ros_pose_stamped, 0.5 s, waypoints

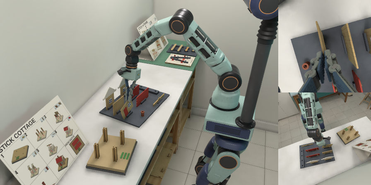R 554 19 128, 2 21 -98, 99 -16 -1, 3. Base. Camera -7 1289 1023, 31 -79 -53, -93 -36 0
pose: {position: {x: 0.5539, y: 0.0194, z: 0.1278}, orientation: {x: -0.758, y: -0.644, z: -0.077, w: 0.071}}
gripper: {position: 0.0031}
base: {forward: 0.0000, left: 0.0000, turn_left: 0.000}

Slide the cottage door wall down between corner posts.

pose: {position: {x: 0.5220, y: 0.1709, z: 0.2193}, orientation: {x: -0.686, y: -0.705, z: -0.127, w: 0.131}}
gripper: {position: 0.0000}
base: {forward: -0.0001, left: 0.0002, turn_left: 0.000}
